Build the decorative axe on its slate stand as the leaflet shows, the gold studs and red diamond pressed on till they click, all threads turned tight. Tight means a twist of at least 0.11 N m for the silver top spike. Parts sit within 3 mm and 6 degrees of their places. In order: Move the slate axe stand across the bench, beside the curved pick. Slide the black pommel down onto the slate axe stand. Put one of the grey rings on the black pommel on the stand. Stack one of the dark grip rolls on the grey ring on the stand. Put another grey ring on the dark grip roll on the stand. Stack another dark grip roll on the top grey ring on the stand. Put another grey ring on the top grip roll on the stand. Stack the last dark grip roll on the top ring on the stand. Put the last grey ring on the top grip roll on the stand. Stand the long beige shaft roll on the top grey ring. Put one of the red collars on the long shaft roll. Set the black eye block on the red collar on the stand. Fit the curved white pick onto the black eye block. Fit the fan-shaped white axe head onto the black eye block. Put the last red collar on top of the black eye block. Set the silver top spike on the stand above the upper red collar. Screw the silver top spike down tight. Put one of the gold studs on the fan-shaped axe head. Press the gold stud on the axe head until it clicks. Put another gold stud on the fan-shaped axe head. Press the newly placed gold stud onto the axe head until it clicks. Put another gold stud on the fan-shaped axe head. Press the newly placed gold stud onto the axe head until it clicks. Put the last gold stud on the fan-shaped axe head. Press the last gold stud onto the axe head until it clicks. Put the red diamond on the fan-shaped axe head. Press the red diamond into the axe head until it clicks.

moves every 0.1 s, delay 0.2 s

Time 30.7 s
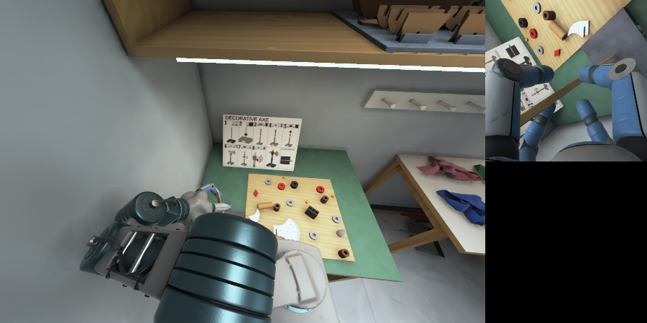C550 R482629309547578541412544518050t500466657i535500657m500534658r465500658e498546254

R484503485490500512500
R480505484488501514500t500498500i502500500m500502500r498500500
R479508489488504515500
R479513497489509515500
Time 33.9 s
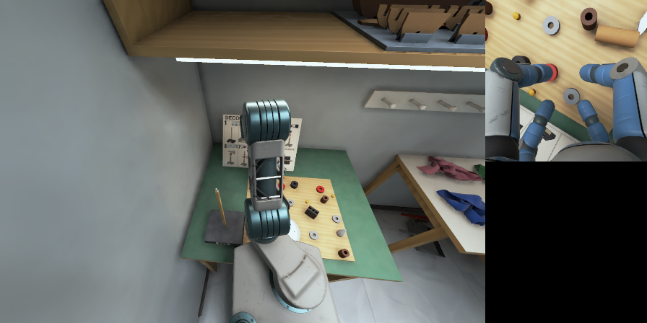C550 R544662362528594480414534538054t500464657i537500657m500536658r464500658e522552323

R547518505510497514500
R544518506509497513500
R536515506507498511500
R526512504505499508500
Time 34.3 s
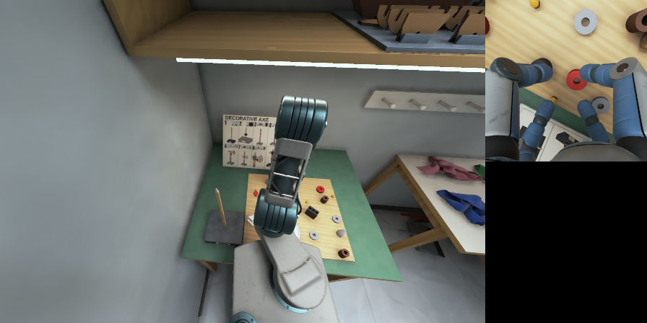C550 R564669364510599494408511537054t500464657i537500657m500536658r464500658e541552324

R513506502
R505502501501500501500
hold
hold
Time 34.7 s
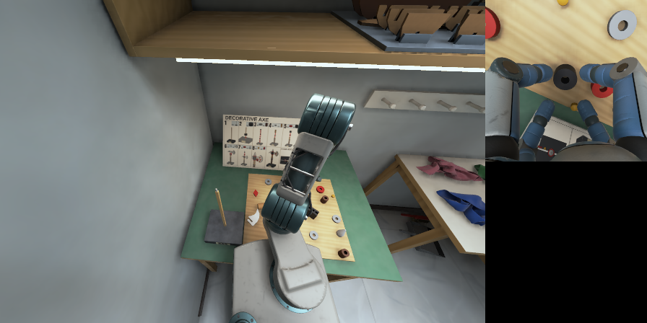C550 R573674366500600500407500536054t500464657i537500657m500536658r464500658e549553326

R499507500
R499515500
R499521500
R500521499
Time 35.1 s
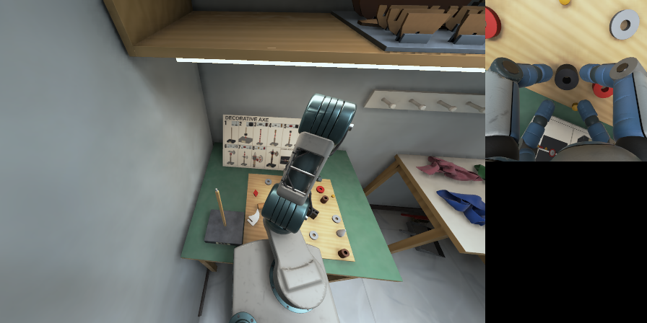C550 R573676366500600500407500536054t500464657i537500657m500536658r464500658e551554328

R500516499
R500510500
hold
hold
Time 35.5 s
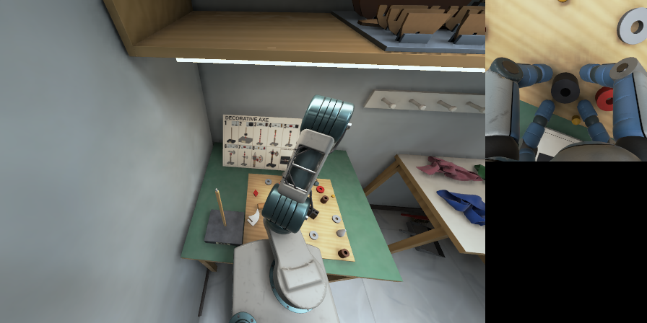C550 R573683366500600500407500536054t500464657i537500657m500536658r464500658e553557333

hold
Rt500512500i488500500m500488500r513500500
hold
Rt500511500i489500500m500489500
